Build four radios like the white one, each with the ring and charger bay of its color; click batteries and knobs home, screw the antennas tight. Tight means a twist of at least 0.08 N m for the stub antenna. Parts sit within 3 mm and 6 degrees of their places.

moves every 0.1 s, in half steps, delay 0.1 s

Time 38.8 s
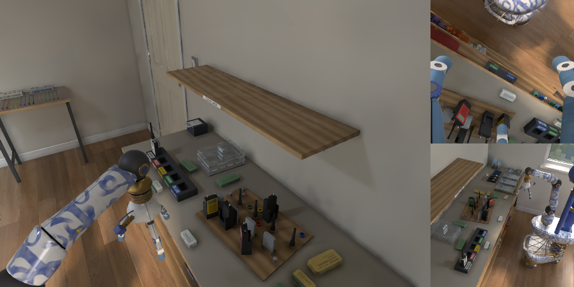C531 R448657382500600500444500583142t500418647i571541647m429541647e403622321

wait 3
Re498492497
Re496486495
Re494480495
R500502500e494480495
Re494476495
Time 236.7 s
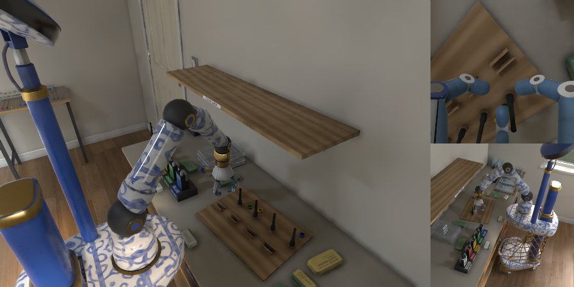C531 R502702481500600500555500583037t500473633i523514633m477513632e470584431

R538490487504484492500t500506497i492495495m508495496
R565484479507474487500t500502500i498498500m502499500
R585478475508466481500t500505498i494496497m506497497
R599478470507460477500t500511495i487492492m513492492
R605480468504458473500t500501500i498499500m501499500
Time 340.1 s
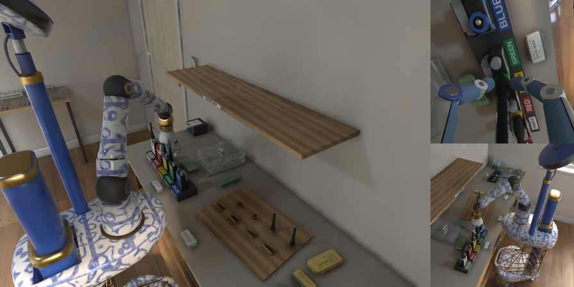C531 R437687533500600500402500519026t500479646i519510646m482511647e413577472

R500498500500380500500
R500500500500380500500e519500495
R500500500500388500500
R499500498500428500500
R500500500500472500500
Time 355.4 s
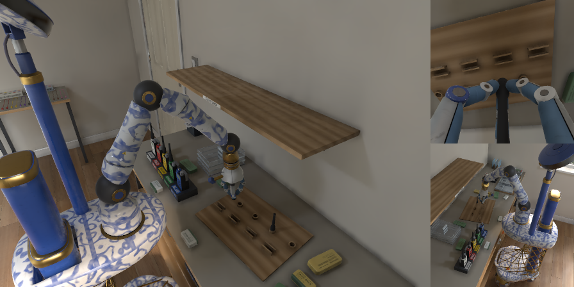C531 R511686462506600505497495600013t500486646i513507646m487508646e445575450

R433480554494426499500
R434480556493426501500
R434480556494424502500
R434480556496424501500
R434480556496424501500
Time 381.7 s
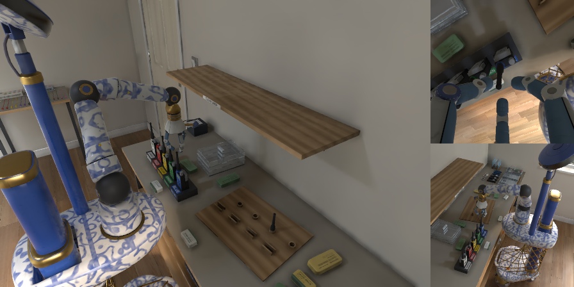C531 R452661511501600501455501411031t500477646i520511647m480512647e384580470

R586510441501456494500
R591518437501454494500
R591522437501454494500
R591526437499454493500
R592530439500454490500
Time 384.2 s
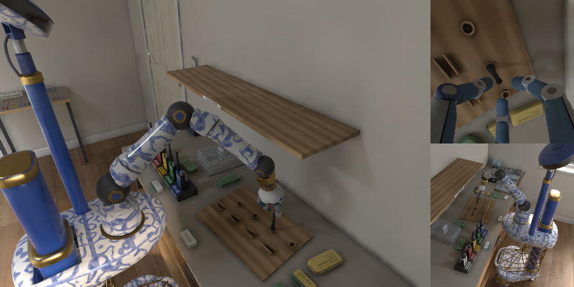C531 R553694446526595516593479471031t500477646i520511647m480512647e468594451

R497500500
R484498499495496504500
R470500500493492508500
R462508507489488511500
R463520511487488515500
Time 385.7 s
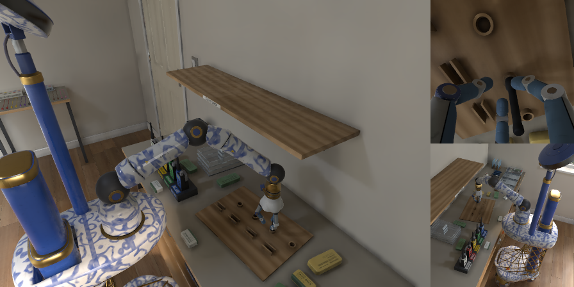C531 R551715447500600500596500474031t500477646i520511647m480512647e480616458

R508516497
hold
hold
R500500500500500500500t500502500i497499500m503498500
Rt500505500i495498500m505497500
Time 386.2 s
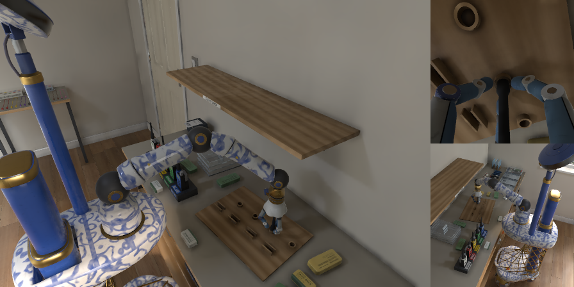C531 R554719446500600500596500473031t500477646i520511647m480512647e482620457

R500500500
Rt500505500i495497500m505497500
Rt500505500i495497500m505497500
Rt500505500i495497500m505497500
Rt500499500i499499500m505497500
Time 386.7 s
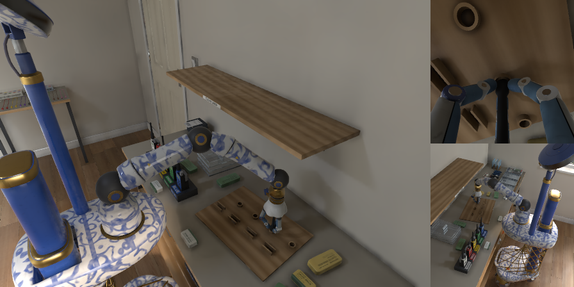C531 R554719446500600500596500473018t500483647i515509647m486508647e482620457

Rt500503498i495497497m505497497
Rt500508496i489493493m511494493
Rt500514493i483490489m515491489
R500496500i483490490m515491490
R500484500
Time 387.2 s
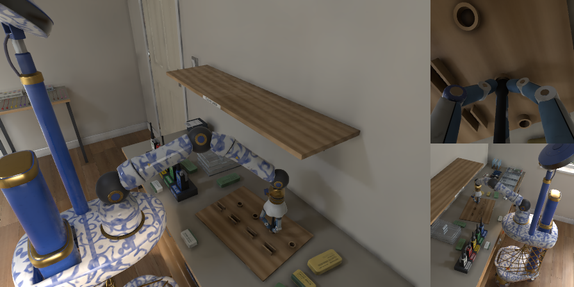C531 R554719446500600500596500473014t500484646i513508646m489506646e482620457

R498470501
R492458503500496500500
R485450509502488499500
R469452522502474496500t500511495i487491492m512493493e465446517
R453458534502460493500t500509496i489493494m510495495
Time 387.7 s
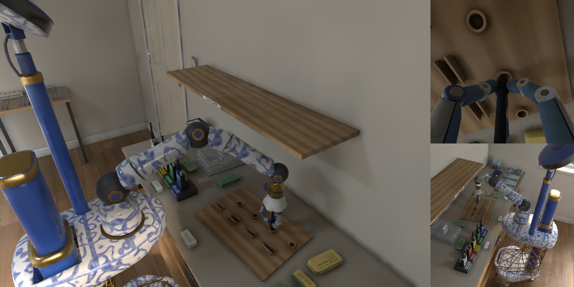C531 R553711447501600501597499477013t500484646i513508646m489506646e479614457

R438464548502444493500i488492493m511494494
R430470557501434492500t500511495i487491492m512493493
R425474563499428493500t500512494i485490491m514492491
R423476567498428494500t500513494m515492491
R426478568496428495500
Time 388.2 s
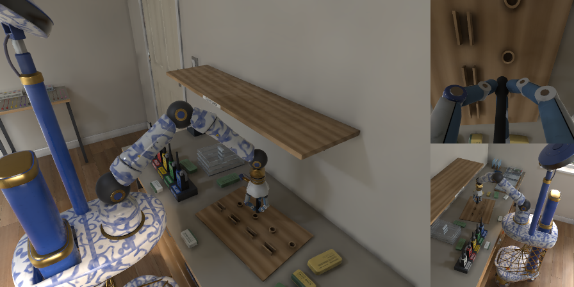C531 R537702460507600504596492527013t500484646i513508646m488506646e465595461

R426478568495428496500
R429478568493428498500
R429480568493428498500e451470508
R430480569494428499500
R430480569494426499500
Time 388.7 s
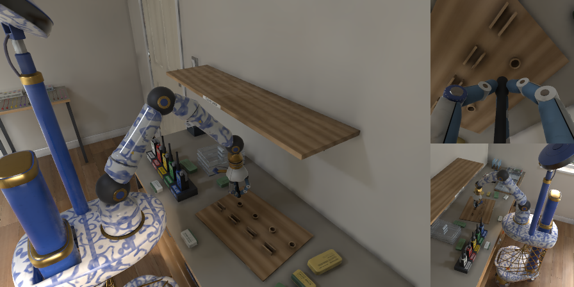C531 R518697478509599505558491581013t500484646i513508646m489506646e450584462

R431478571493426498500
R431478571492428499500
R432478573493428501500
R433480570493428501500
R433480570493428501500
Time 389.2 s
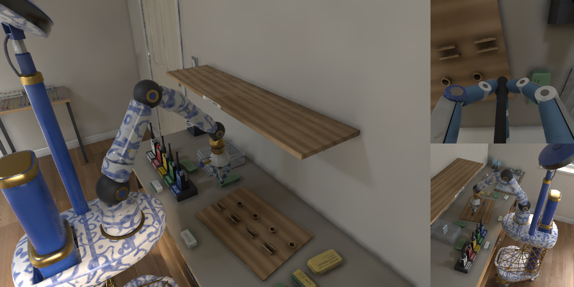C531 R499691496507600504495496600013t500484646i513508646m489506646e440578462

R433480570494428502500i485489491
R434478571496428501500
R434478571496428501500e478498514
R432478573496428501500
R432480573494428502500
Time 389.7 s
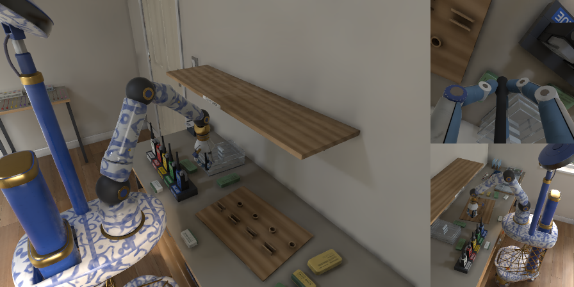C531 R482686515505600503435501576013t500484646i513507646m489506646e434577464

R433480570496428501500
R433480570497428502500
R431478571497428502500
R433480570497428502500
R433480570497426502500
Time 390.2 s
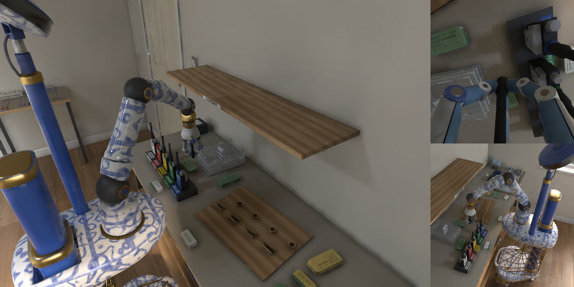C531 R464680533503600501402503519013t500484646i513507646m489506646e431579469

R431480571497426502500
R431482568498428501500
R430484567500428503500m514492492e487524535
R427484566500428503500
R426486565500428503500
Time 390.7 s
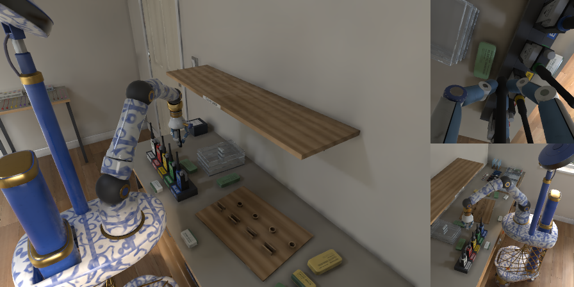C531 R445675552501600500411501454013t500484646i513507646m489506646e429584478

R422490563500426503500
R418494558501428502500
R413502555501436502500
R414512546501446502500
R430524534501462502500
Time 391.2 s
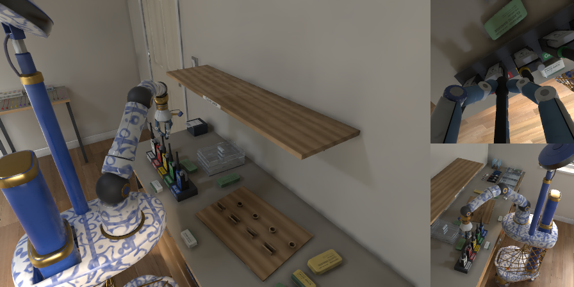C531 R424673568500600499457499410013t500484646i513507646m489506646e425594489

R449532522503476500500
R470536510503488500500
R485534504
R496520501
R500506500500500500500
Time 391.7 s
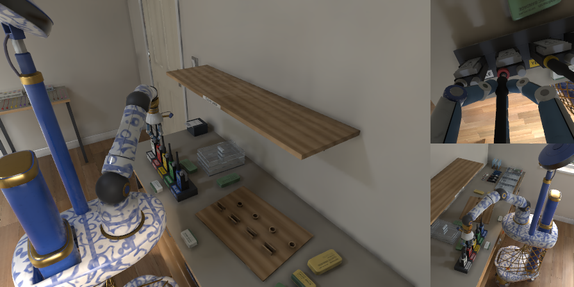C531 R412681573500600500477500403013t500484646i513507646m489506646e421600494

hold
hold
Rt501514493i485488490m513491492
R502504496503500500500
R501508492504500499500
R502508493
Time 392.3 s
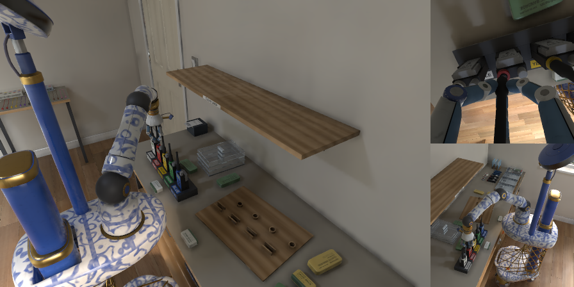C531 R412683573500600501477501403013t500484646i513507646m489506646e421600494

R500508497
R500508500
R500508500
R500508500
R500510500
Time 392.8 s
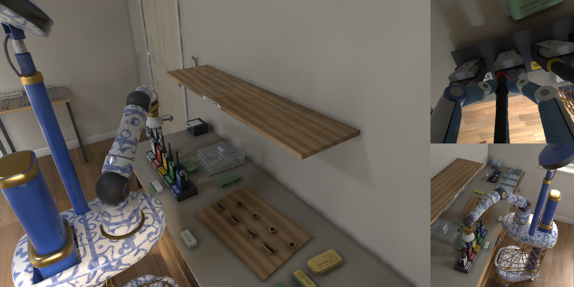C531 R413685572500600502477502403013t500484646i513507646m489506646e421599494

R500508500
hold
R500500500
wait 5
R500500500502548499500
R500500500502598499500
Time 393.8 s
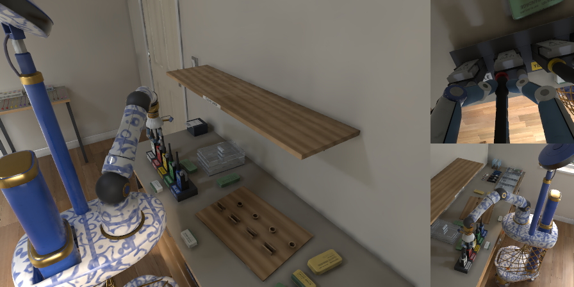C531 R412686572500600502477502403013t500485646i513507646m489506646e421599494

R500500500500620500500
R501500502500620500500
R501500502500620500500
R498500501500620500500t501514493i485488491m513492493
R501500502500620500500
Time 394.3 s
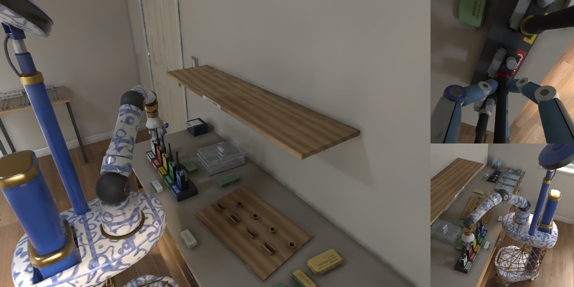C531 R412686572502600501406502466013t500484646i513507646m489506646e415599495

R501500502500620500500
R500500500500620500500e471506505
R500500500500620500500
R500500500500620500500
R503500500500620500500
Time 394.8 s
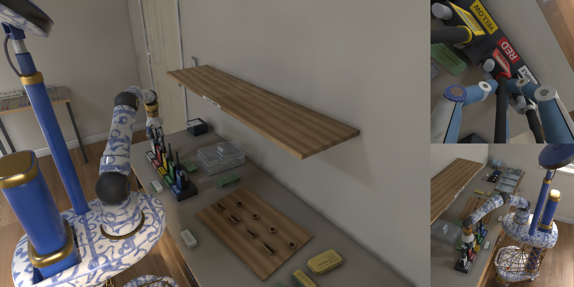C531 R412686573502600498426502568013t500484646i513507647m489506646e408600496

R502500499500620500500
R502500499502620499500
R502500499502620499500
R502500499500620500500
R502500499500620500500
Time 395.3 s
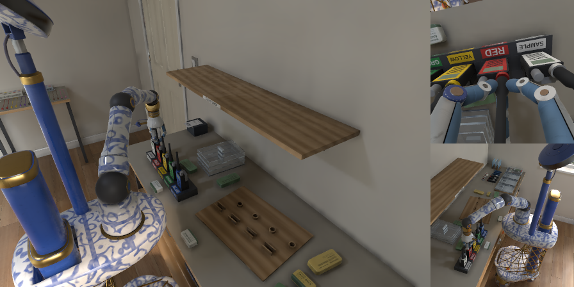C531 R413686573500600498526502597013t500484646i513507647m489506646e404601496

R500500500500620500500e473506501
R499500498502620499500
R499500498502620499500
R500500497501620502500
R500500497501620502500
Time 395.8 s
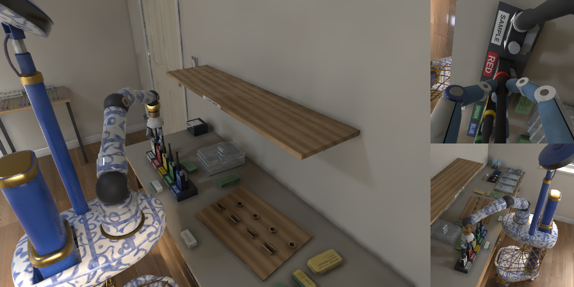C531 R413686572498600499598502522013t500484646i513507647m489507646e397602496

R499500498500622500500
R497500500500622500500
R500500500502620499500
R500500500502620499500e467514500
R497500500500620500500
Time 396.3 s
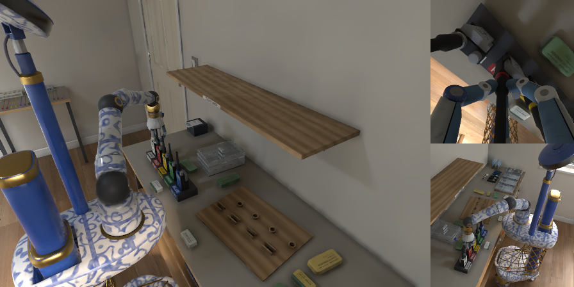C531 R413686572498600502564503423013t500484646i513507647m489507646e391603496

R497500500500612500500
R500500500500580500500
R500500500500546500500
R500500500500526500500
R500498500500522500500t501514493i484489490m512491493
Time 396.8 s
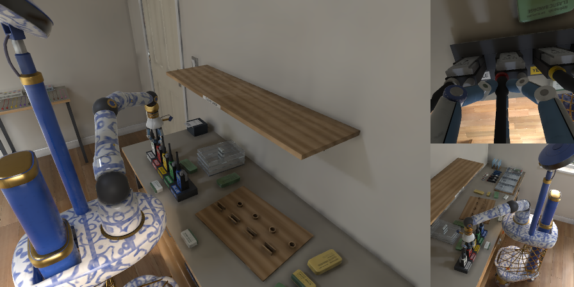C531 R412686572500600502488502401013t500484646i513507647m489507646e386606496

R500500500500522500500
R500500500500522500500e484512502
R502500499500522500500e469530506
R502500499500522500500e457548510
R502500499500522500500e450572514
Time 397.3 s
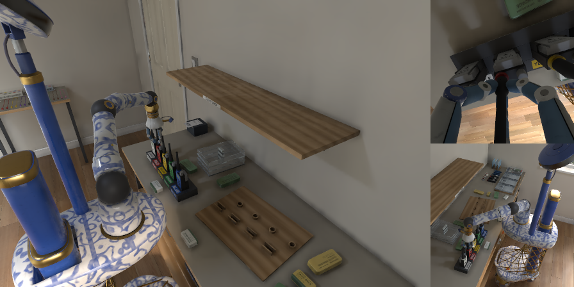C531 R412686572501600502468502405013t500484646i513507646m488506646e382609497

R509502498500524500500e450610524
R501500502500520500500e458642525
R492500503e478600514
R491502502500500500500e492540503
hold
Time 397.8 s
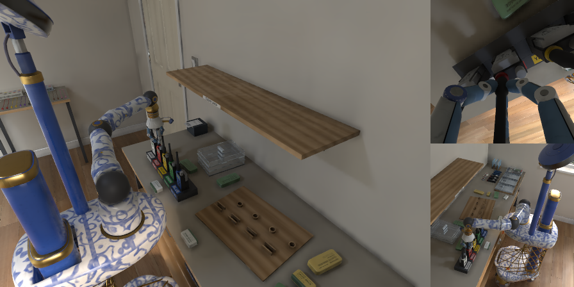C531 R412686573501600502452502412013t500484646i513507646m488506646e372635501

hold
hold
R502498499t501510495i489492493m509494495e501518502
Rt500503499i497498499m503498499e502534506
R502498499498498501500t500499500i501500500m499500500
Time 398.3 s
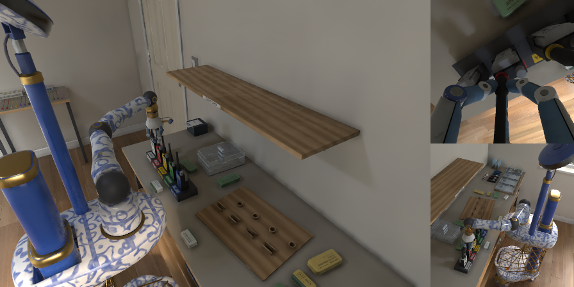C531 R412686572501600502452502412013t500484646i513507646m488506647e372637501

R502500499498486501500t500499500i501501500m499501500
R503500500497450500500t500498499i501501499m498501499
R503500500497412500500t500498499i502501499
R503498500497390500500t500496500i504502500m497502500
R500498500498382501500t500498500m497502500
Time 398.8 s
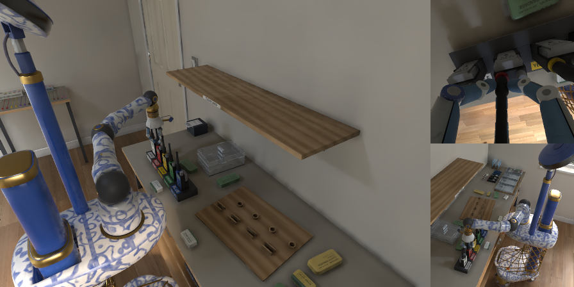C531 R413686572500600500485500401019t500481646i515509646m486507646e373638502

R500498500500380500500e500498500
R500500500500380500500m497502500
R500500500499380498500m498502500
R502500499499380498500t500499501e500498500
R502498499500380500500
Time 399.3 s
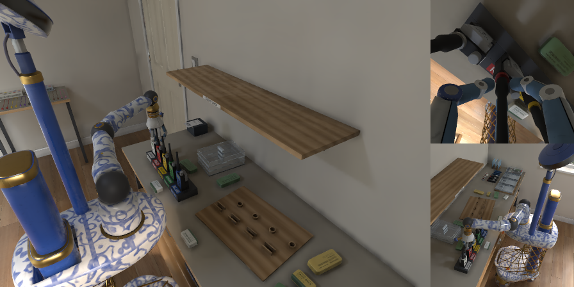C531 R413686572500600500580500439026t500479646i518510647m482510647e373636502

R500498500498380501500e502500499
R500498500498380501500
R500500500499380498500e500498500
R500500500500380500500
R499500498500380500500e497502500
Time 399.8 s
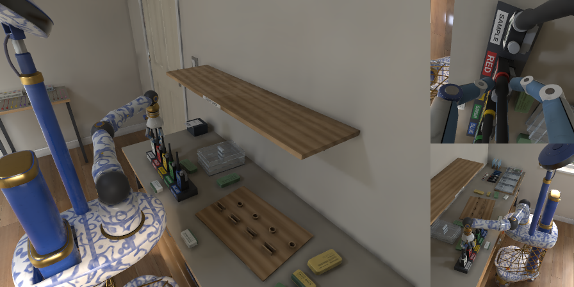C531 R413686572500600500591500542027t500478647i518510647m481511647e374636502

R502500499499380498500
R502500499499380498500
R500500500498380501500e503496500
R502498499497380500500
R500500500499380498500e500500500
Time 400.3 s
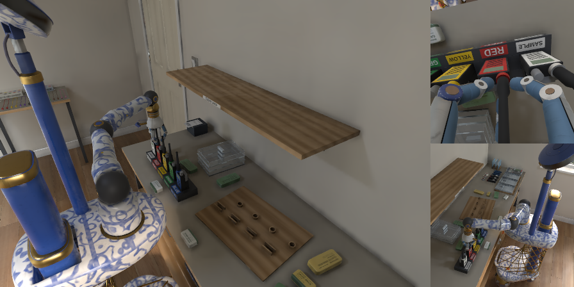C531 R413686572500600500505500600027t500478647i518510647m481511647e373635502

R500500500500380500500
R500500500500380500500e500496500
R502498499499380498500
R499498498499380498500e500496500
R500498500497382500500
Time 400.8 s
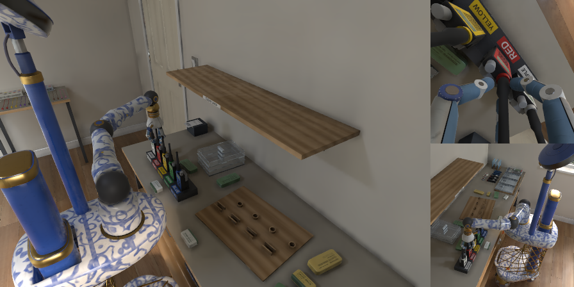C531 R413686572500600500414500551027t500478647i518510647m481511647e373633501

R500500500498380501500e502496499
R502500499500386500500
R502500499500420500500
R500498500500456500500
R500498500500476500500
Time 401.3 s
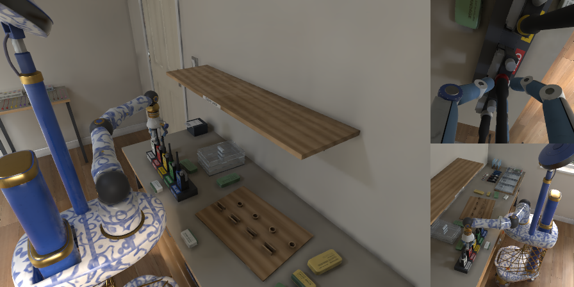C531 R413686572500600500410500457027t500478647i518510647m481511647e374631501

R499500498500480500500
R500500500500480500500e499504498
R500500500500480500500
R500500500500480500500
R500498500500480500500
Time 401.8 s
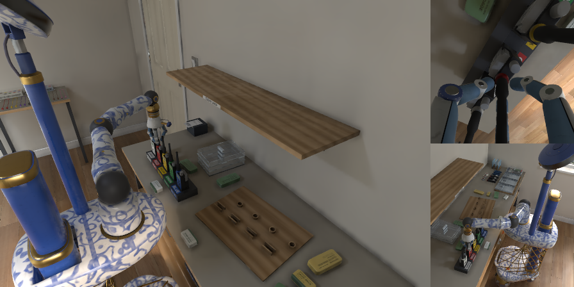C531 R413686572500600500420500440027t500478647i518510647m481511647e374631501

R502498499500480500500
R508502497500482500500e504486499
R509504495497484500500e526424488
R500500500500474500500e544388481
R494494502502462499500e563386477
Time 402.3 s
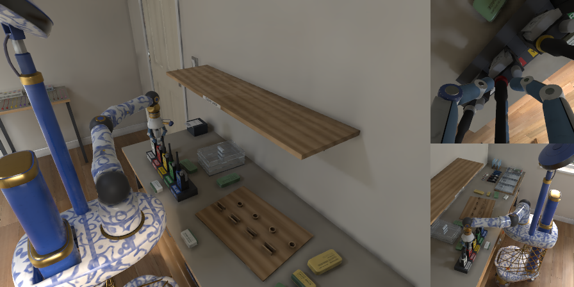C531 R414687572500600499431499427027t500478647i518510647m481511647e376625500

R494498499502458499500e581404480
R496498501500456500500e593424483
R496498501500456500500e594446488
R496496501500458500500e587464491
R496496501501474502500
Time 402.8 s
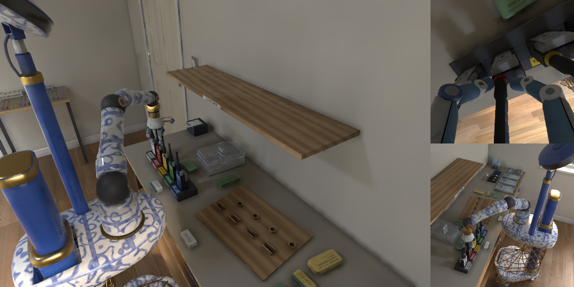C531 R413687572500600500462500407027t500478647i518510647m481511647e397602496

R497498500501490502500
hold
Re506500501
hold
hold
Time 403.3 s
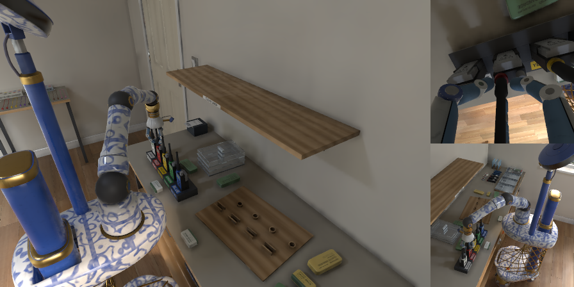C531 R413686572500600500474500404027t500478647i518510647m481511647e404599495

Rt500504500i498499500m502499500
Rt500506500i496497500m504498500
R500500500i496497500m504498500
Rt500506500i495497500m504497500
Rt500501500i495498500m504497500
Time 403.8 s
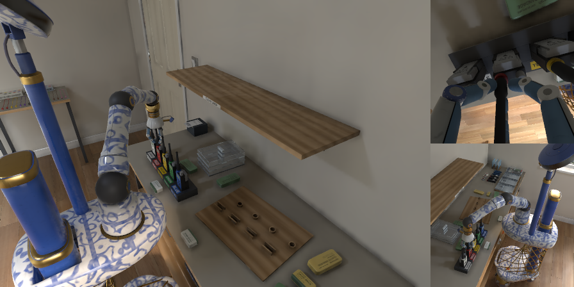C531 R413686572500600500473500404020t500483647i515509647m484509647e404599495

Ri495498500m501500500
Rt500502499i499500499m502499499
Rt500508497i495497497m507496497
Rt500512495i490494494m512493494
Rt500510495m511493494
R500500500500508500500t500509496
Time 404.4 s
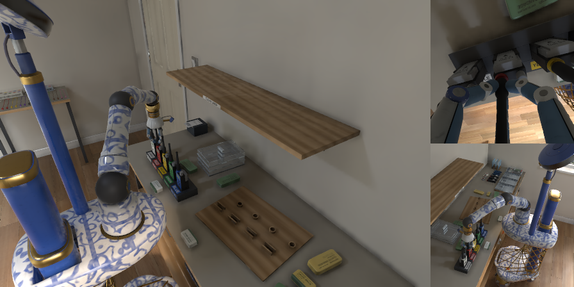C531 R413686572500600500473500404014t500486647i512507647m486509647e404599495

R500500500500548500500e504500499
R500500500500590500500
R502500499500614500500
R500500500500618500500t500510495i488494493m511491493
R500500500500620500500t500511495i487493493m513491493
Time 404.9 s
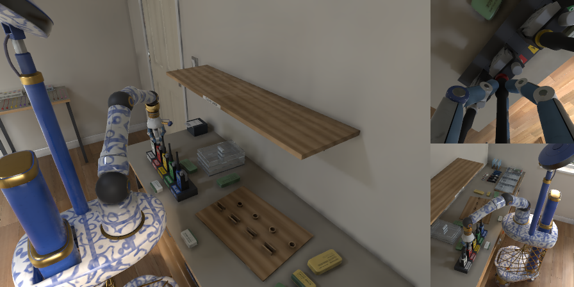C531 R413686572500600500421500439014t500486647i512506646m486509647e403600495

R500500500500620500500t500512494i486493492m513490492e471508502
R500500500500620500500
R500500500500618500500
R502500499500618500500
R500500500500618500500e474512502
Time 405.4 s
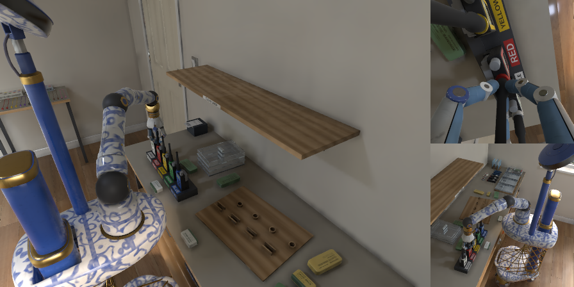C531 R413686572500600500409500541013t500486647i512506646m486509646e397602496

R500500500500620500500
R500500500502620499500
R502500499502620499500
R502500499500620500500e477516503
R500500500500618500500
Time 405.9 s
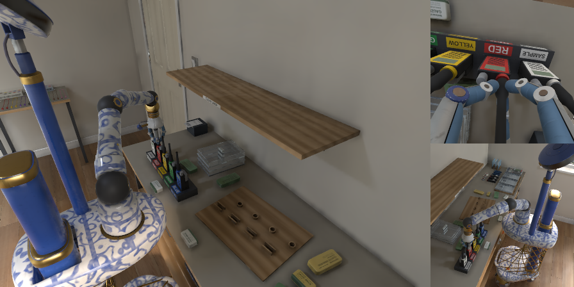C531 R413686572500600500494500600013t500486647i512507646m486509646e391604496

R500502500500618500500
R502500499503620500500e478516504
R500500500502620499500
R500502500500618500500m512489492
R500502500500618500500
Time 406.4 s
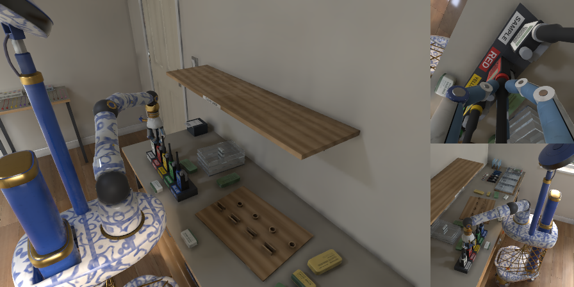C531 R412687572500600500585500553013t500486647i512506646m486509646e385609497

R502500499502620499500e481516502
R502500499502620499500
R500502500503620500500
R502502499501620502500e485520504
R499500498500618500500
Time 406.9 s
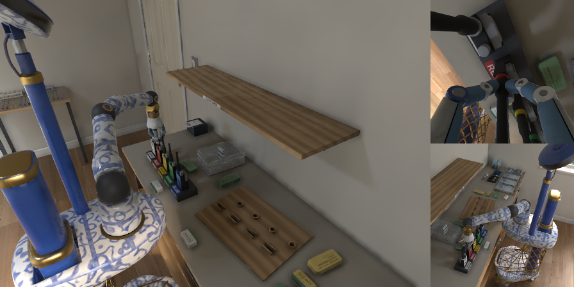C531 R413687572500600501587500450013t500486647i512506646m486508646e382612498

R497500500500618500500
R500502500500620500500
R502500499500616500500e484528505
R500500500500596500500
R497500500502572499500
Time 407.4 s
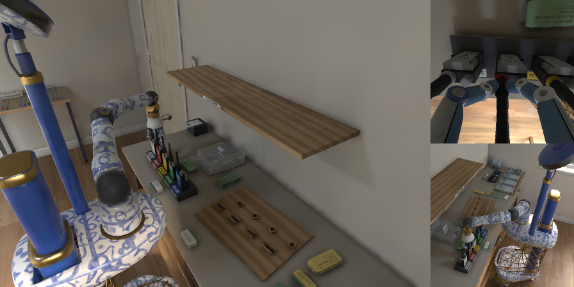C531 R413687572500600500500500400013t500486647i512506646m486508646e378618499

R500500500500562500500
R502500499500556500500e486540508
R500500500500534500500t500508497i490496495m508491495e483544508
R497500500500512500500
Rt500509496i489495494m509490494
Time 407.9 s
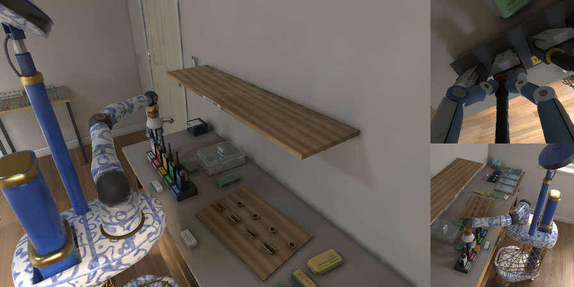C531 R412687572500600500456500410014t500486647i512507646m486508646e375625500

Rt500509496i490496495m508492495
hold
Rt500507497i493497496m507494496
Rt500502499i498499499m502498499e497512502
Rt500499500i501500500m499500500
R500500500500498500500t500498500i501500500m499500500e497514502
